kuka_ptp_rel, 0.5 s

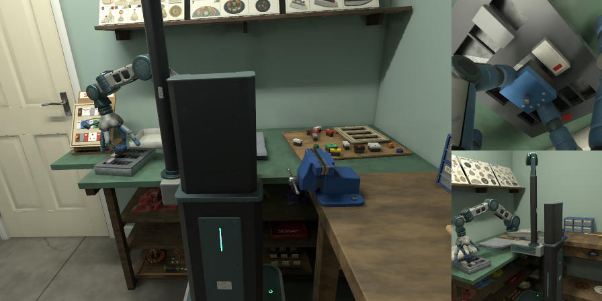R joints -35 -43 46 70 2 75 84, 295 517 92, -3 -20 -98, 99 -16 0, 38, tips 0 -28 157, 98 0 156, 0 29 157, -97 0 156. Torso joints 579. Base. Camera -894 -99 539, 92 10 -37, 8 -100 -6

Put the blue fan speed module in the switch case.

PTP_REL {A1 -0.08, A2 -0.54, A3 0.91, A4 0.29, A5 1.84, A6 -1.01, A7 -0.98}
GRIP(23.6)
